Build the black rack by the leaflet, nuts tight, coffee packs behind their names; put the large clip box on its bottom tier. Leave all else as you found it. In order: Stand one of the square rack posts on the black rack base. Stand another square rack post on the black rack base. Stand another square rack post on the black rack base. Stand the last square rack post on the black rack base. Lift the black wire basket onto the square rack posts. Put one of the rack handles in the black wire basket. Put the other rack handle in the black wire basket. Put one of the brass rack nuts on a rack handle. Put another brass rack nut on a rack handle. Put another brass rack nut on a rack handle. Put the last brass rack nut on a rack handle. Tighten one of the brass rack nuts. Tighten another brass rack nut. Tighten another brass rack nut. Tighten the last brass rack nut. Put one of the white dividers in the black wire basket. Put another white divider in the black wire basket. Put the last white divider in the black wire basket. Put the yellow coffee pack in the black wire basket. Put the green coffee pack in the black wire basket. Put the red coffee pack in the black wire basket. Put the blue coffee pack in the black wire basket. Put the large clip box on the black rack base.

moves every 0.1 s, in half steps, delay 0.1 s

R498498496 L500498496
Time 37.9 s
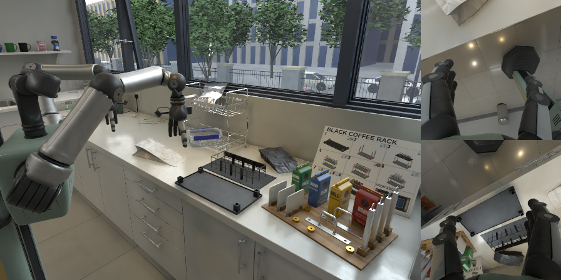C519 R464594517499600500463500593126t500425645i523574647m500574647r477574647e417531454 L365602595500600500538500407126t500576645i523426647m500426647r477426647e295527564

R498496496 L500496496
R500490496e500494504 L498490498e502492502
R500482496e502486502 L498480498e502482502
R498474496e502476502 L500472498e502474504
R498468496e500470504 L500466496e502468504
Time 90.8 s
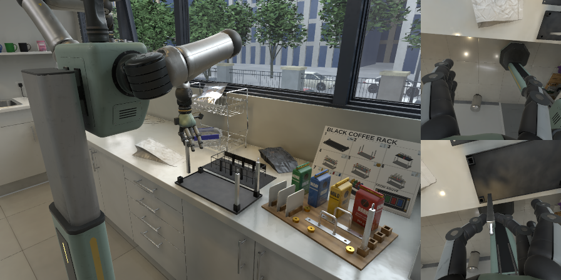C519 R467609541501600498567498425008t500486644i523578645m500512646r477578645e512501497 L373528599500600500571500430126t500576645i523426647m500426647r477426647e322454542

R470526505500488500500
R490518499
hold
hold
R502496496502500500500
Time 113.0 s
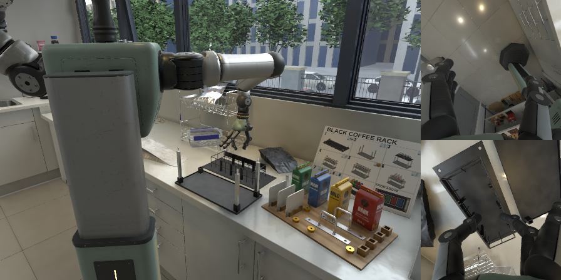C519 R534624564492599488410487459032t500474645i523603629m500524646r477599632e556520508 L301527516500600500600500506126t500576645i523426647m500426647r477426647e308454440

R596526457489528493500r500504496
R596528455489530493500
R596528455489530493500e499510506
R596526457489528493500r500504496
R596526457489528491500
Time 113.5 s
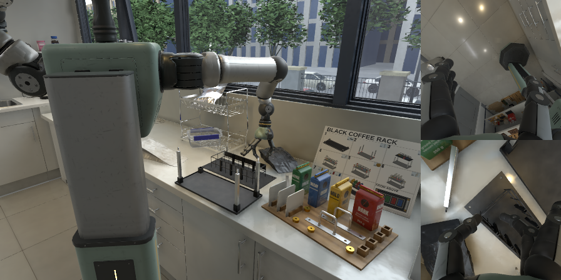C519 R563633551492597478401490489032t500474645i523603629m500524646r477599633e558524505 L301527516500600500600500506126t500576645i523426647m500426647r477426647e308454440

R594528457489528491500
R586532462489526493500r500504496
R571540468489524493500
R540544481493520491500
R513540494495514492500
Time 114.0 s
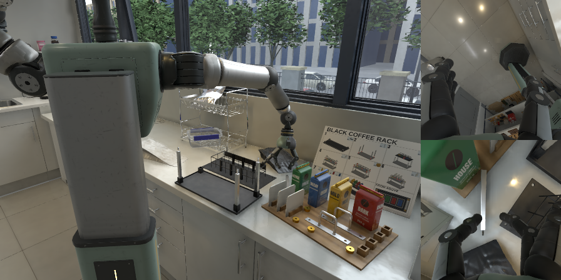C519 R586641541491595470401495513032t500474645i523603629m500524646r477598633e550535515 L301527516500600500600500506126t500576645i523426647m500426647r477426647e308454440

R502522498r500504496e478528517
R498506498500502496500e498502502
hold
R500498498502500500500
Rr500504496
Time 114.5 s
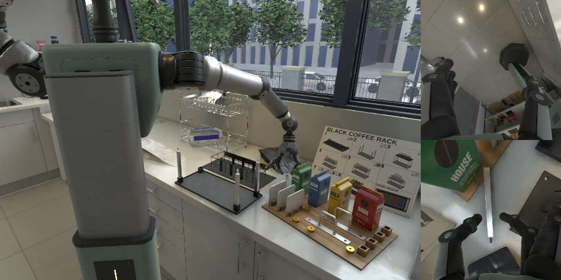C519 R589648539492594467403500523032t500474645i523603629m500524646r477598633e546542518 L301527516500600500600500506126t500576645i523426647m500426647r477426647e309454440

hold
R498500498
R497512490498502498500
R498528484498504498500r500504496
R500540486
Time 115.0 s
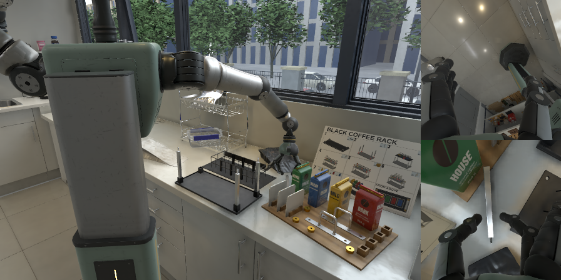C519 R590650539492594467403500523032t500474645i523603629m500524646r477598634e545543518 L301527517500600500600500506126t500576645i523426647m500426647r477426647e309454440

R501542490500502500500
R499536494
R498524498
R498512498r500504497
hold
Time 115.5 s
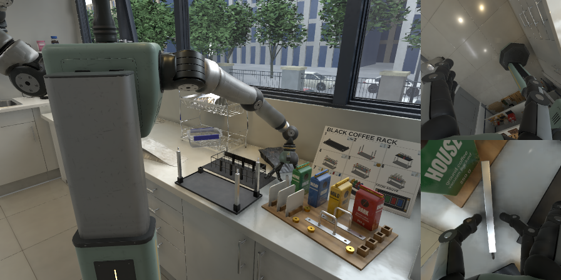C519 R590660537492594467403500525032t500474645i523603629m500524646r477597634e539555519 L301527517500600500600500506126t500576645i523426647m500426647r477426647e309454440

R500498498
Rt500501500m500499500r500504496
Rt500505500m500496500
hold
Rm500496500
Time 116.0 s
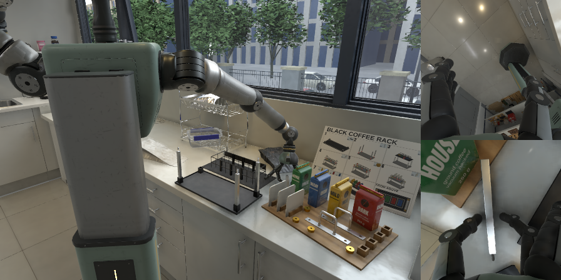C519 R590660537492594467403500525031t500475645i523603629m500523646r477600632e539555519 L301527516500600500600500506126t500576645i523426647m500426647r477426647e309454440

Rt500505500m500496500
Rt500505500m500496500
Rt500505500m500496500
Rt500505500m500496500
Rt500505500m500496500
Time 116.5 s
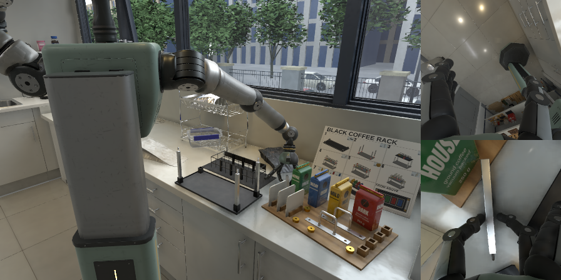C519 R590660537492594467403500525018t500481645i523603629m500517646r477598633e539555519 L301527516500600500600500506126t500576645i523426647m500426647r477426647e309454440

Rt500505500m500496500
Rt500505500m500496501
Rt500501500m500499500
Rt500508496i500498501m500488495r500503498
Rt500516492i500495504m500477488r500499500
R498496498t500521489i500494505m500470483r500496503
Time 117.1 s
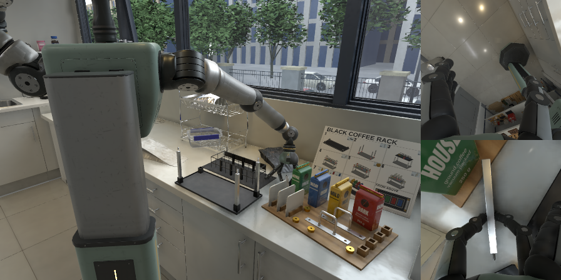C519 R590660537492594467403501525011t500485645i523602630m500513647r477599633e539555519 L301527516500600500600500506126t500576645i523426647m500426647r477426647e309454440

R500478498t500514493i500494505m500479489r500494505
R500458496t500508497i500494505m500487495r500494505
R497450494i500494505m500486494r500493505
R498454496t500509497i500493505
R498472496t500511495i500493504m500482491
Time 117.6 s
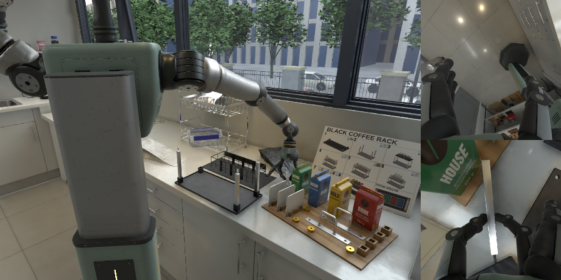C519 R590655537492594467403500525009t500486644i523595636m500512646r477594637e544547518 L301527517500600500600500506126t500576645i523426647m500426647r477426647e309454440

R496490496498500500500t500514494i500496503m500479490r500496503
R496496498t500516493i500496502m500477488r500495503
R498498498t500517492i500495503m500474486r500496502
Rt500519491i500498501m500472484r500500499
Ri500497501r500499500
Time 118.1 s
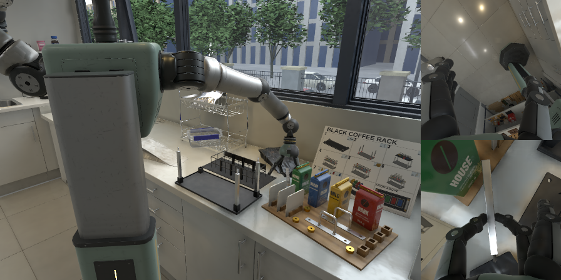C519 R590650537492594467403500525008t500486644i523587641m500512646r477586642e545545518 L301527517500600500600500506126t500576645i523426647m500426647r477426647e309454440

Ri500498501r500496502
R500498496i500497501r500494503
R500498496i500496502
hold
Ri500496501r500497501
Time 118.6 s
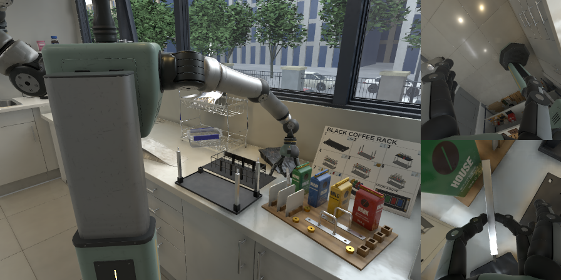C519 R590651537492594466403500525008t500487644i523582644m500512646r477580644e545545518 L301527516500600500600500506126t500576645i523426647m500426647r477426647e309454440

hold
hold
R496476498
R490456501502500502500
R473448507505492509500
R455452513508484517500
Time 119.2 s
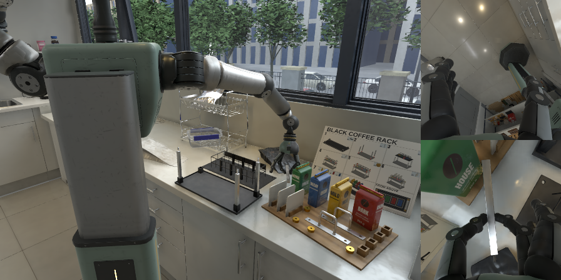C519 R589645537491594468403499524008t500487644i523577645m500512646r477577645e549540516 L301527517500600500600500506126t500576645i523426647m500426647r477426647e309454440

R442460519510480521500
R434464523513478525500
R432466526513476527500
R432466526513476527500
R432468526513478525500
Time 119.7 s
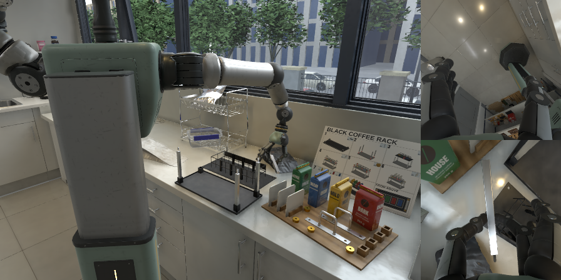C519 R572635544477594475403477502008t500487644i523577645m500512646r477577645e556529508 L301527516500600500600500506126t500576645i523426647m500426647r477426647e309454440

R432468526513478525500
R434468523511478525500
R432468526513478525500
R431468528513476527500
R432468526513476527500e490482517
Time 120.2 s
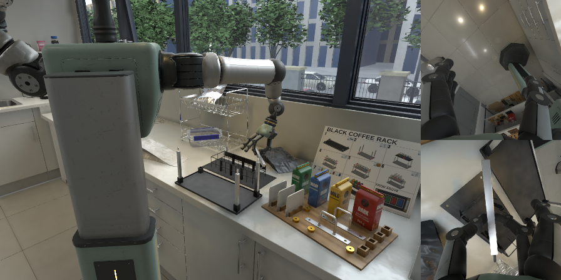C519 R553626552460589479413456477008t500487644i523577645m500512646r477577645e557526506 L301527516500600500600500506126t500576645i523426647m500426647r477426647e309454440

R432468526513478525500
R432466526513478525500
R434468525513478525500
R432468526513476525500
R432468526515478525500e487486524
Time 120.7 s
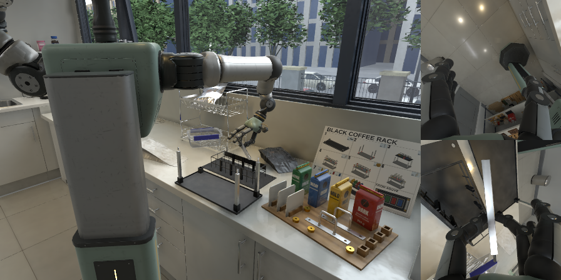C519 R535618559445581479433442454008t500487644i523577645m500512646r477577645e555523511 L301527516500600500600500506126t500576645i523426647m500426647r477426647e309454440

R433468528517480524500e488486517
R434468525521482522500e498494502
R432468524525486521500e511500487
R432466524527488521500e512504481
R434468523529488521500e512508483
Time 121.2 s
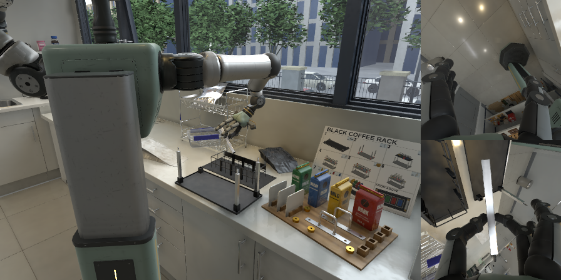C519 R516609567432571482455441433008t500487644i523577645m500512646r477577645e554521512 L301527517500600500600500506126t500576645i523426647m500426647r477426647e309454440

R434470523529488521500
R432468526529488521500
R432468526529488521500
R432468526529488521500
R434470525526488519500
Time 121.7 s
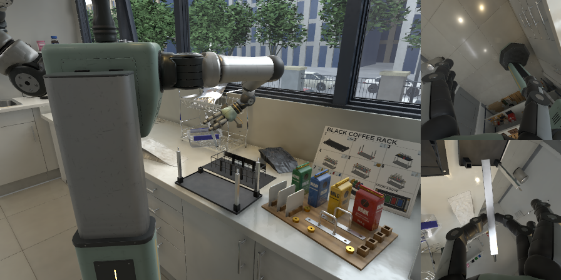C519 R499601574422562490473453416008t500487644i523577645m500512646r477577645e556523509 L301527516500600500600500506126t500576645i523426647m500426647r477426647e308454440

R434470525526488519500
R432468526529488521500
R432468524529488521500
R432470526529490521500
R433470528529490521500
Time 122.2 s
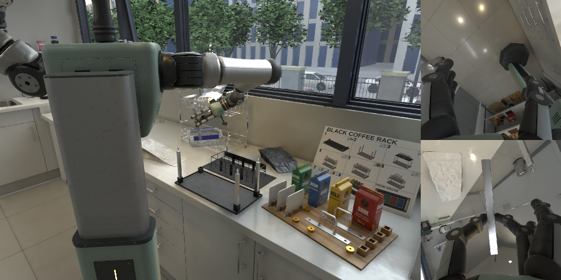C519 R481593581413549494491473404008t500487644i523577645m500512646r477577645e555526511 L301527517500600500600500506126t500576645i523426647m500426647r477426647e308454440

R434470525527488521500
R440472523524488519500
R454480517520492514500
R467486512515494510500
R486492502
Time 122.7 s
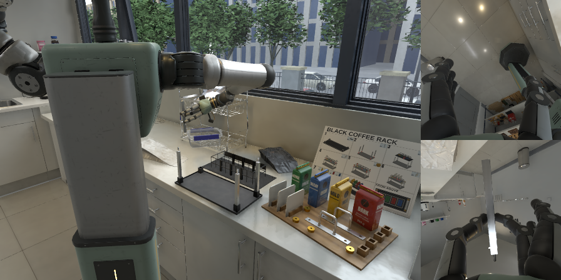C519 R464586588406534494505496400008t500487644i523577645m500512646r477577645e550531517 L301528517500600500600500506126t500576645i523426647m500426647r477426647e308454440

Rt500518491m500471483
hold
R500498498
hold
hold
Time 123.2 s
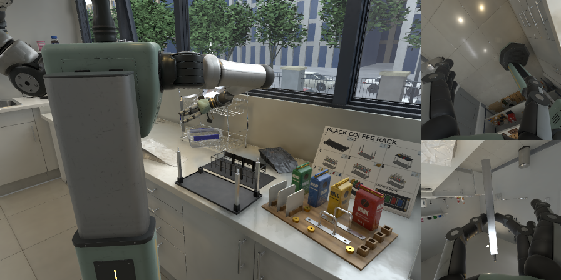C519 R462585589405532494506499400008t500487644i523577645m500512646r477577645e549532517 L301527516500600500600500506126t500576645i523426647m500426647r477426647e308454440

hold
R500500498
hold
R500498498
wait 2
B500501497
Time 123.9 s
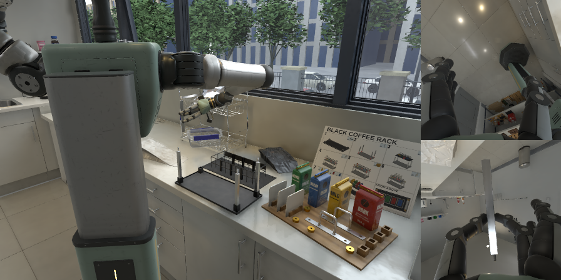C519 R462585589405532494506499400008t500487644i523577645m500512646r477577645e549532518 L301527516500600500600500506126t500576645i523426647m500426647r477426647e308454440

B501504489
B503507478
B505511466
B506514456
B507517446
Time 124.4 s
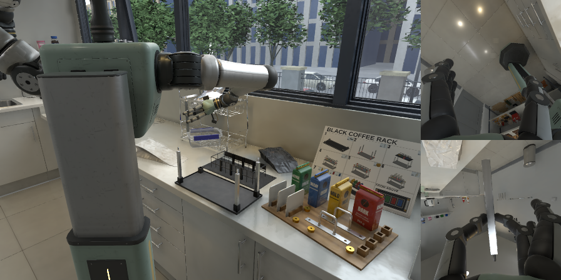C519 R469585587405532500499499400008t500487644i523578645m500512646r477577645e550532510 L303527525500600500600500499126t500576645i523426647m500426647r477426647e305454448

B508520438
B510522431
B511523427
B511523425
B510524424
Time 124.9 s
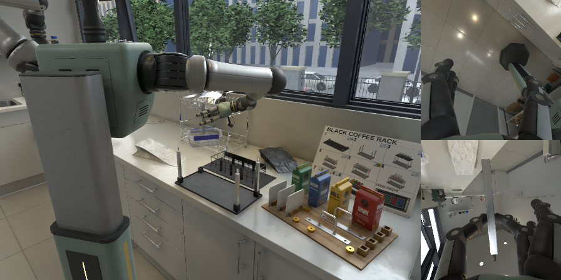C519 R493585575409532526472499404008t500487644i523577645m500512646r477577645e551532482 L317527560500600500596500472126t500576645i523426647m500426647r477426647e299454482

B510523425
B510522427
B510521431
B509520438
B507517447
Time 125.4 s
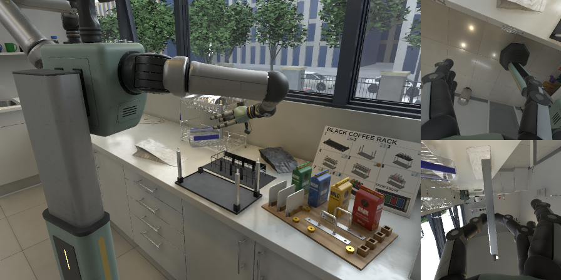C519 R513585557419532550447499415008t500487644i523578645m500512646r477577645e544532451 L340527590500600500585500447126t500576645i523426647m500426647r477426647e301454520

B506514456
B504511467
B503507478
R500498496 B501503490
hold
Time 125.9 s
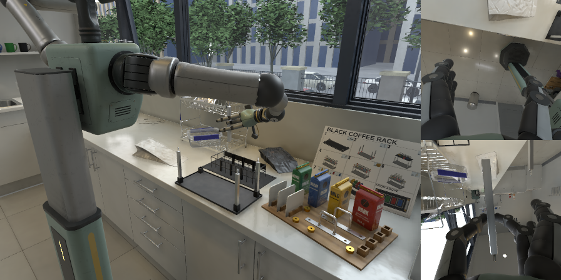C519 R521585546427532560437499423008t500487644i523578645m500512646r477577645e537532435 L353528602500600500577500436126t500576645i523426647m500426647r477426647e307454540

hold
hold
hold
hold
hold
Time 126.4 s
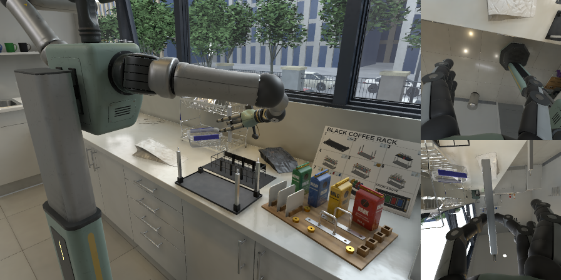C519 R521585546426532560437499423008t500487644i523578645m500512646r477577645e536532435 L353527602500600500577500436126t500576645i523426647m500426647r477426647e307454541

L496500498500498498500
L494504501500496496500
L492508503499492494500
L489512507497488490500
L487516510496484486500
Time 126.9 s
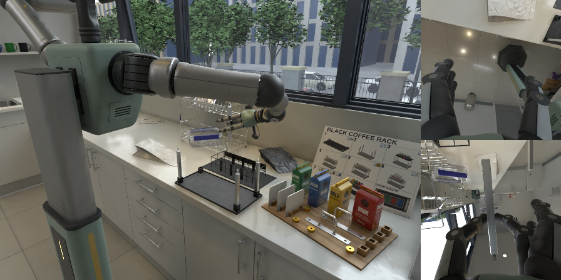C519 R521585546426532560437499423008t500487644i523578645m500512646r477577645e536532435 L353529603504600499580497440126t500576645i523426647m500426647r477426647e305456541

L485522512496480484500
L485530514494478483500
L488536515492476481500
L492542517490474479500
L498548518486472479500e463568532
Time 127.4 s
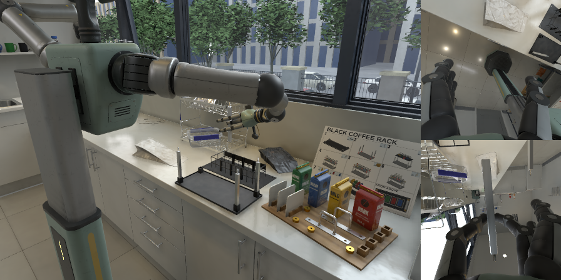C519 R521585546426532560437499423008t500487644i523577645m500512646r477577645e536532435 L350537607521598496589479458126t500576645i523426647m500426647r477426647e296466544

L504556520484472480500e466576538
L512564521481470478500e470580540
L522566518479472478500e477584543
L534572514476474481500e485588550
L546576513474474483500e498590557
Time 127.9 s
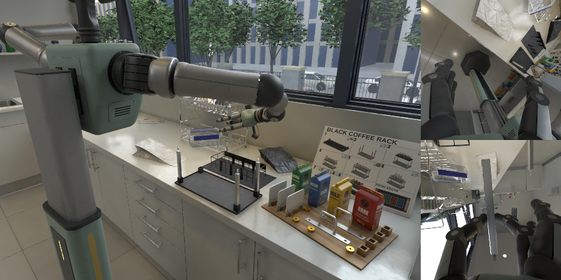C519 R521585546426532560437499423008t500487644i523577645m500512646r477577645e536532435 L354554613543589487589456489126t500576645i523426647m500426647r477426647e287487554

L560576511472476487500e507590560
L573576508471480489500e521588566
L585576503469484491500e534586571
L595572500469486495500e546576571
L604564494472488501500
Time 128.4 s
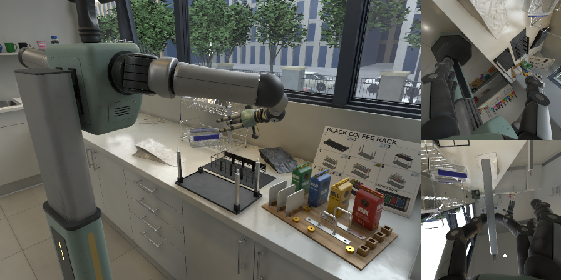C519 R521585546427532560437499423008t500487644i523578645m500512646r477577645e536532435 L374575615556578472583448521126t500576645i523426647m500426647r477426647e290511570

L605558488475492507500e566556571
L609552484477494511500e577544574
L609546484479496514500e590532568
L605538482484496520500e596518566
L597534481491496523500e595502556
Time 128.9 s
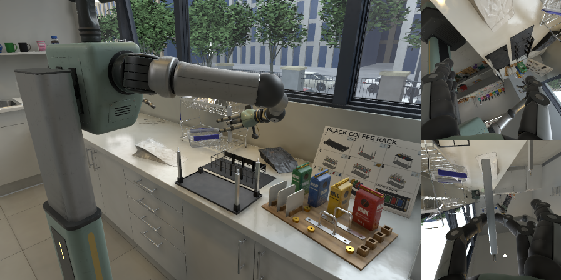C519 R521585546427532560437499423008t500487644i523578645m500512646r477577645e536531434 L403591612551575457585463537126t500576645i523426647m500426647r477426647e310525590

L591528484497498525500e600490551
L581522487499498526500e606480545
L572516492505496528500e601470537
L562512499509494527500e597464523
L551506506513494527500e591458520
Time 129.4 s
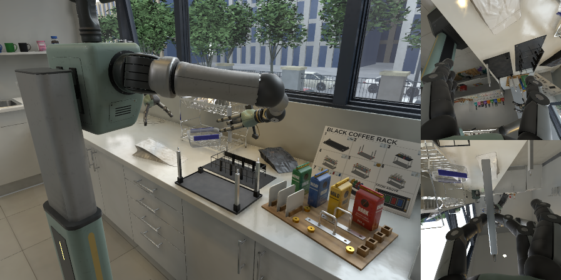C519 R521585546426532560437499423008t500487644i523577645m500512646r477577645e536531434 L426598609532584457591486540126t500576645i523426647m500426647r477426647e336521603

L544498513517494526500e590450512
L536494520521492526500e587448504
L531490525523490522500e576452500
L523486530522490520500e572454494
L518482532522490518500e563450489
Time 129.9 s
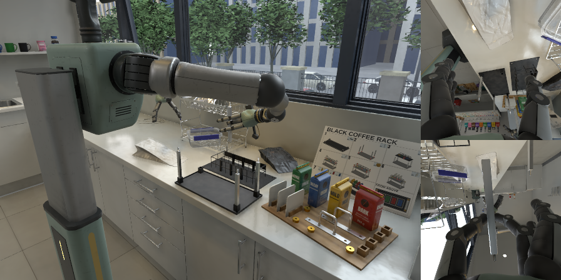C519 R521585546426532560437499423008t500487644i523577645m500512646r477577645e536531434 L436598615515595472589499545126t500576645i523426647m500426647r477426647e358508605

L514478533522490516500e559458487
L511476531521492512500e549462487
L507478529519492510500e541464485
L505478524517494508500e535470486
L502480520513494507500e531480489
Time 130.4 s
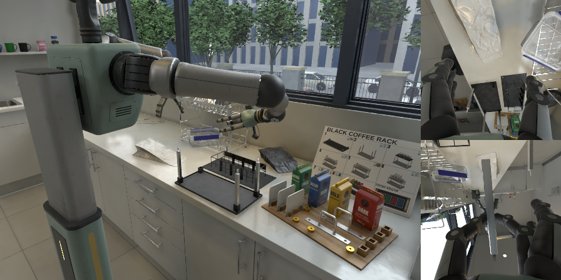C519 R521585546426532560437499423008t500487644i523578645m500512646r477577645e536532434 L441592625503600493585501553126t500576645i523426647m500426647r477426647e371497602

L502486516511496505500e525488491
L499490510506498503500e517492494
hold
hold
hold
hold
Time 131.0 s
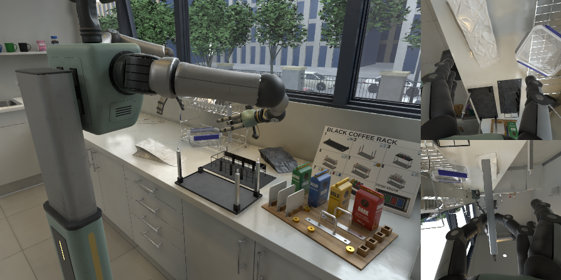C519 R521585546426532560437499423008t500487644i523577645m500512646r477577645e536532434 L441590628500600500583500555126t500576645i523426647m500426647r477426647e375492600

hold
L496498496
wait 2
R494500501
R485512508
R470526515
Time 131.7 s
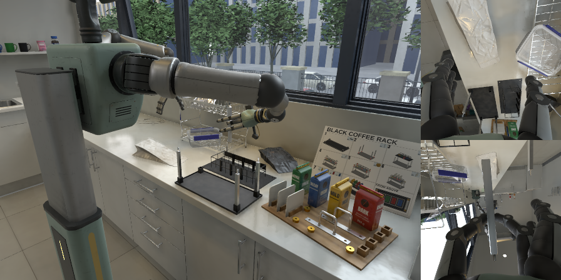C519 R521585546426532560437499423008t500487644i523577645m500512646r477577645e536532434 L441589628500600500583501555126t500576645i523426647m500426647r477426647e375492600

R455542525502500500500
R445554532
R440560537502502502500
R436564537
R436564537 L498498498
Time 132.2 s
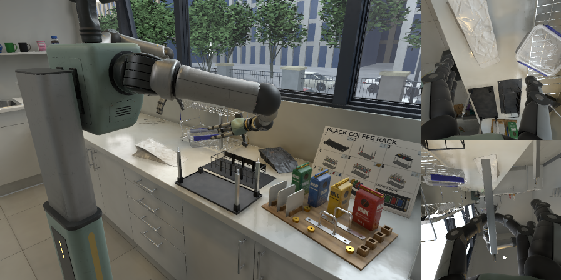C519 R511596553426531560437499423008t500487644i523578645m500512646r477577645e535540440 L441589628500600499583501555126t500576645i523426647m500426647r477426647e375492600

R438564537502500500500
R438562537
R438562537502502502500
R439560535
R445556532
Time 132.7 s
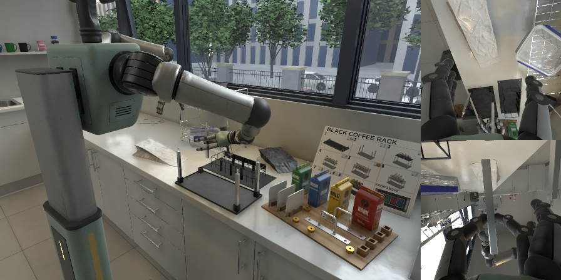C519 R492616565426528561436500423008t500487644i523578645m500512646r477577645e531553452 L441589628500600499583501555126t500576645i523426647m500426647r477426647e375492600

R464546520
R481536508
R494518501502500500500
hold
hold
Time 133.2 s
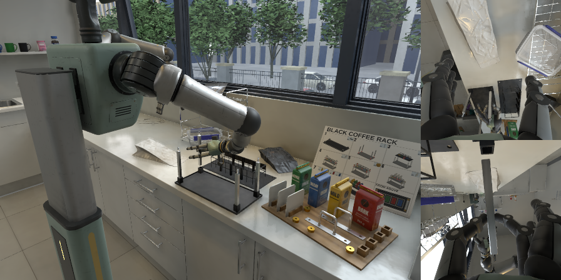C519 R484627570426528561436500423008t500487644i523578645m500512646r477577645e526561459 L441590628500600499583501555126t500576645i523426647m500426647r477426647e375492600

hold
hold
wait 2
R500498496
hold
hold
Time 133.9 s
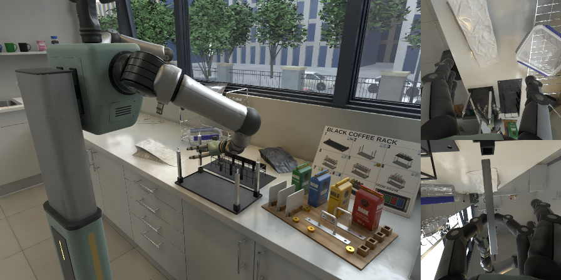C519 R484627570426528561436500423008t500487644i523578645m500512646r477577645e526561459 L441589628500600499583501555126t500576645i523426647m500426647r477426647e375492600

hold
R499504494496504498500
R501510490494508499500
R501508490
hold
hold
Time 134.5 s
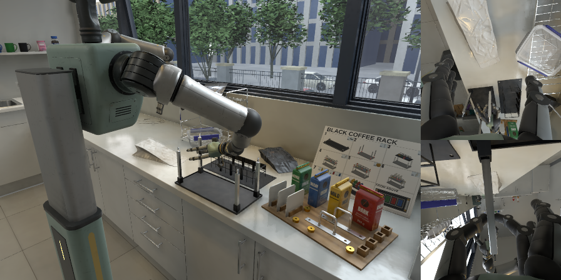C519 R485629568428530563434498425008t500487644i523578645m500512646r477577645e526561457 L441589628500600499583501555126t500576645i523426647m500426647r477426647e375492600

hold
R498498500
hold
R498498500
R498500498
R498502498
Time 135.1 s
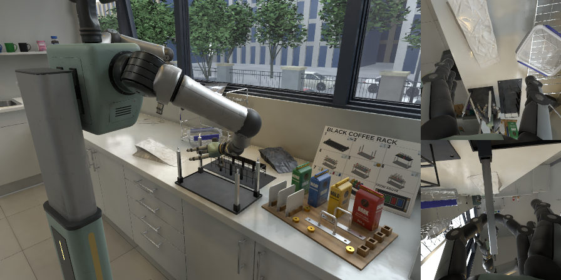C519 R485630569428530563434499425008t500487644i523578645m500512646r477577645e526561457 L441589628500600499583501555126t500576645i523426647m500426647r477426647e375492600

R498506498t500517492m500470482
R498508498
R498508498
hold
hold
